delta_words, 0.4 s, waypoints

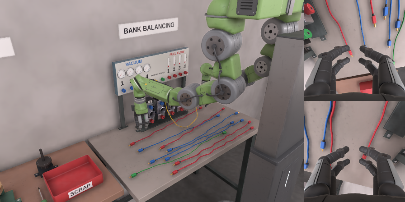R 350 741 1469, 0 100 -1, -87 0 50, 24, tips 19 -20 147, 18 20 146, -18 20 146, -18 -20 147. L -75 680 1099, 1 100 0, 34 0 -94, 24, tips 18 20 146, 18 -20 147, -18 -19 147, -18 20 146. Base. Camera 1590, -1 43 90, 100 3 0

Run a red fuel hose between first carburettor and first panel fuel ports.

R left 26 down 7 away 35 cw 15 open 1t500500500i500500500m500500500r500500500 L left 37 down 60 away 8 ccw 17 close 1t500500500i500499500m500500500r500500500
